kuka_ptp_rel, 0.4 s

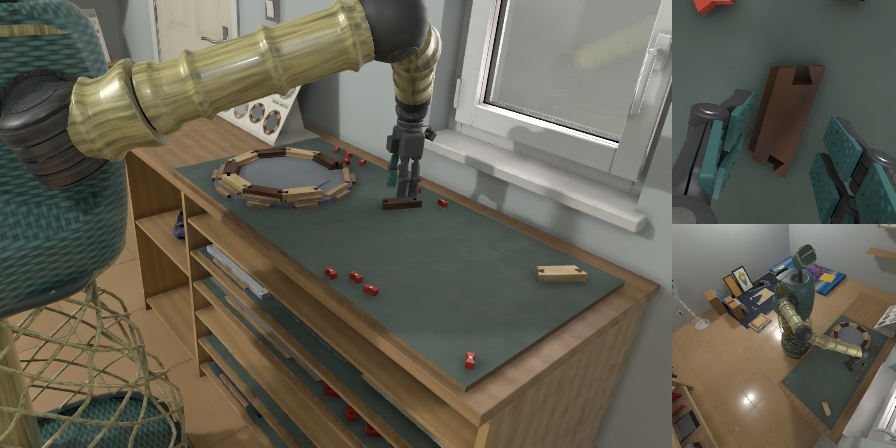R joints 114 26 47 88 -63 -62 63, 835 -137 70, -1 0 -100, -29 -96 0, 54. Torso joints 612. Base. Camera -25 -1106 625, 50 73 -46, 84 -54 5

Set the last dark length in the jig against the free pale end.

PTP_REL {A1 -0.16, A2 0.06, A3 0.01, A4 -0.10, A5 -0.23, A6 0.19, A7 0.16}
